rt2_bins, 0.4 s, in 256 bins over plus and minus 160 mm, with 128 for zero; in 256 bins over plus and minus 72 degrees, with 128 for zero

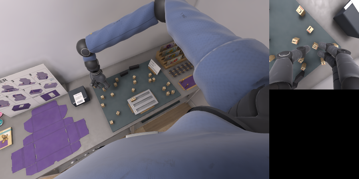R 648 51 96, 0 0 -100, 66 75 0, 24, tips 0 -24 177, 15 23 178, -15 22 178. Head -19 60. Camera 121 -25 898, 46 -16 -87, -33 -95 0

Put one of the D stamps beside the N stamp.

0 129 130 125 127 129 125 214 128 128 128 128 128 128 128 128 128 128 128
